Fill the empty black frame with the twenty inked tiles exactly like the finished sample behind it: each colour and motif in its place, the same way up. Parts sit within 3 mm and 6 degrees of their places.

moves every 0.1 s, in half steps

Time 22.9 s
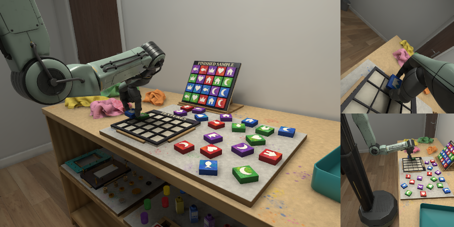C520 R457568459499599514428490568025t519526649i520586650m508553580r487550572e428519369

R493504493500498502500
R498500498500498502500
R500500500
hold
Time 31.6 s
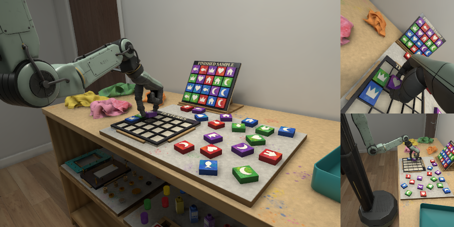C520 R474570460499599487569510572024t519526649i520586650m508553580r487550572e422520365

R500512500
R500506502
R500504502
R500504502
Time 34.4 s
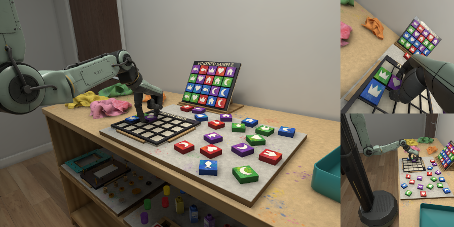C520 R474575459501600501569499572029t520523649i519590650m508553580r487550571e418520357

Rm500499505r500499505
R500494500t500497500i500502500m500499506r500499506
R500486500m500500506r500499506
R502476500
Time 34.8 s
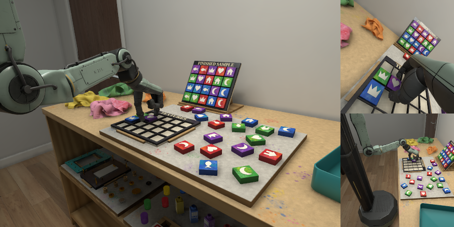C520 R474573459501600501569499572032t519521649i519592650m508552588r487548578e418520357

R508466502500502500500
R527470499500510502500m500500501r500500501
R553482499500520502500
R582492499500528500500m500500501
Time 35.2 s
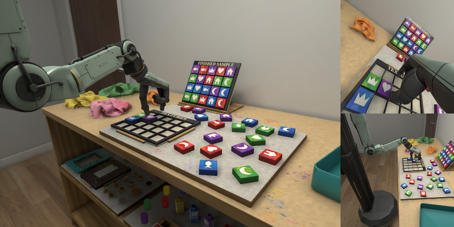C520 R483567459500600501577499564033t519520649i520592650m508552589r487548579e420520360

R605498497498536500500
R617500496498542500500
R623498497498544498500
R623498497498544498500
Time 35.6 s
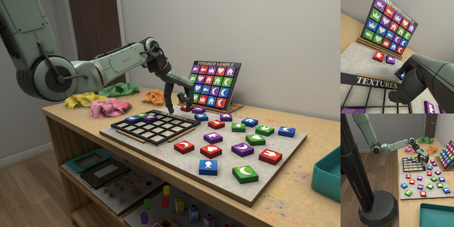C520 R508567458499600500593500538033t519520649i520592650m508553589r487548579e429518372

R621498496500544498500
R621500496500544498500
R623500497498544498500
R617500498498542498500
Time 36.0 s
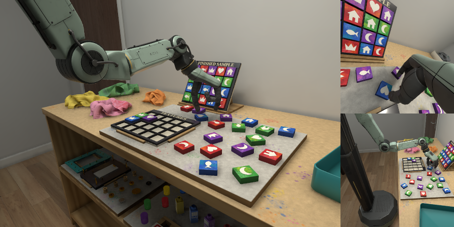C520 R535568458499600500600501505033t519520649i520592650m508553589r487548579e445512387

R607504498498538498500
R582506497498530498500
R551504498500518498500
R525504499500510498500
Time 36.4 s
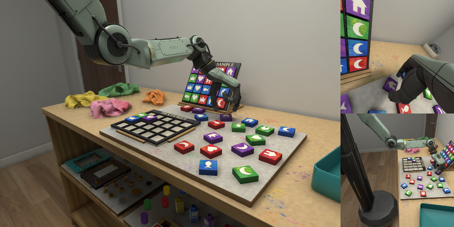C520 R551569457499600500599501486033t519520649i519592650m508553589r487548579e459503397

hold
hold
hold
hold
hold
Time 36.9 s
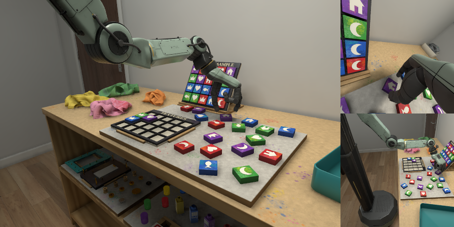C520 R551569457500600500599500485033t519520649i519592650m508553589r487548579e460502398

hold
R502500502
hold
R499500504
hold
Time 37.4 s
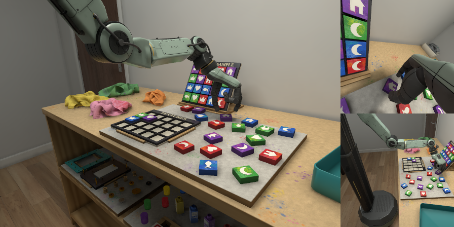C520 R551569458500600500599500485033t519520649i519592650m508553589r487548579e460502398

hold
R500514498
R500528498
R500532498
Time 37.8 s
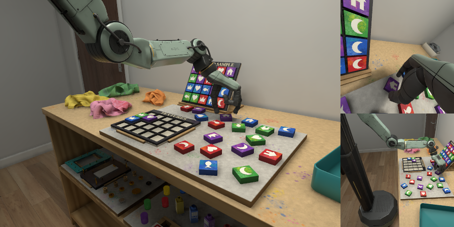C520 R551572458500600500599500485033t519520649i519592650m508553589r487548579e460502398

R500528498t500502500i500498500
R500518500t500505500i500495500
R500508500t500505500i500495500
Rt500505500i500495500
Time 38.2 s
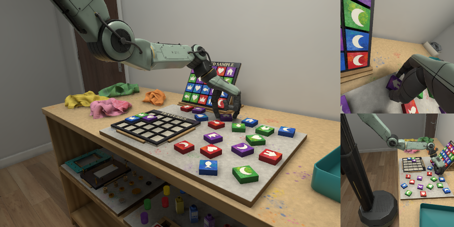C520 R551576458500600500599500485027t519524649i520588650m508553589r487548579e461501399

Rt500501500i500498500
Rt500504499i500495499m500500497r500500498
R500498500m500499496r500500496
R500488500t500505499i500494499
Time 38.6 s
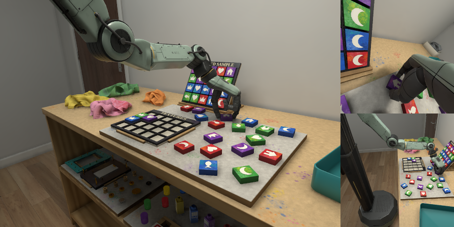C520 R551576457500600500599500485024t520525648i519586650m508552586r487548577e461501399

R498476500m500500496r500500496
R494464499500502500500m500500496r500500497
R485456495498508498500r500501497
R456468487496520497500m500501497r500501498
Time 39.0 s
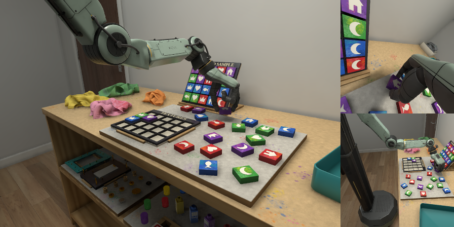C520 R549568456501600500598499480024t519526648i519586650m508552582r487549573e458503397

R421486476493532496500
R390496467489544496500
R373500462489552496500
R375506462488552498500
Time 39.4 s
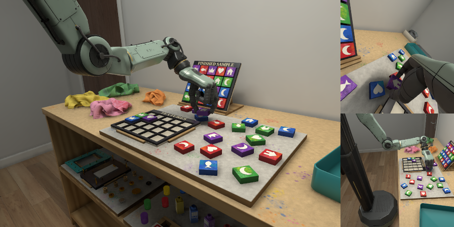C520 R525567449504600493586493449025t519525648i519586650m508553580r487549572e446509394

R391508465488546500500
R425508476490532500500
R458506485493520503500
R481504492495510503500
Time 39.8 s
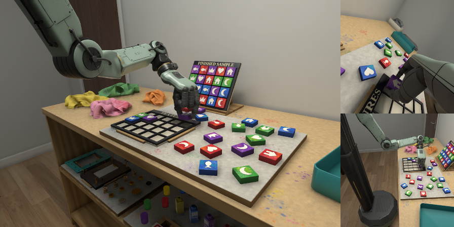C520 R510568443502599487573490432025t519525648i519586650m508553580r487549572e440511394

R494502499
hold
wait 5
R500500498
hold
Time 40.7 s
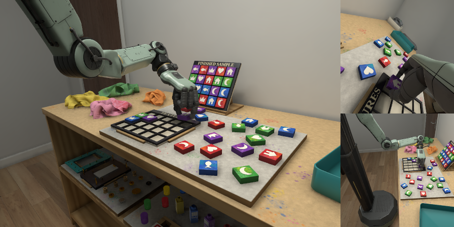C520 R510568443502599486573489432025t519525648i519586650m508553580r487549572e440510395

hold
hold
R500510500
R500520502
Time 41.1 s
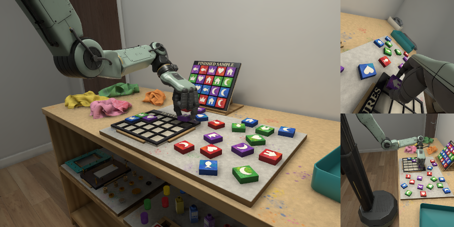C520 R510570443502599486573489432025t519525648i519586650m508553580r487549572e440510395

R500520502
R500512500
R500506502
R499504504
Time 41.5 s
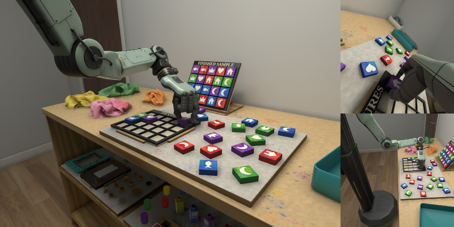C520 R510573444502599486573489432025t519525648i519586650m508553580r487549572e441510395

R502504502
R502506500502498500500
R499506496511498498500
R497506493519500496500
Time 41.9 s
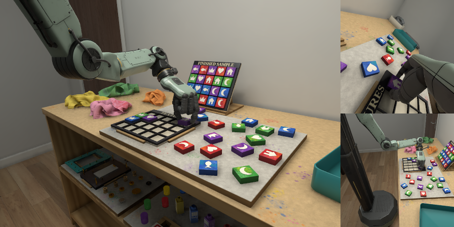C520 R510574444503600491573492432025t519526648i519586650m508553580r487549572e440511394

R499504494515500497500
hold
R500500500
hold
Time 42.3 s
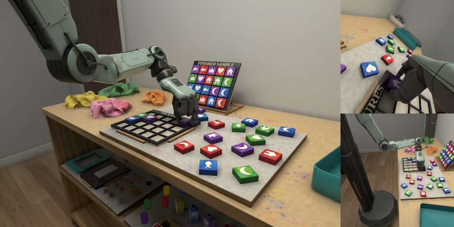C520 R510574443504600496573495432025t519526648i519586650m508553580r487549572e438513390

hold
hold
Rt500503500i500498500
Rt500501500i500501500
Rt500499500
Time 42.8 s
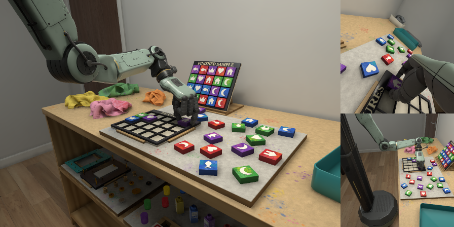C520 R510574443504600496573495432026t519525649i519587650m508553580r487549572e438513390

hold
Rt500498500i500501500
hold
Rt500498500i500502500
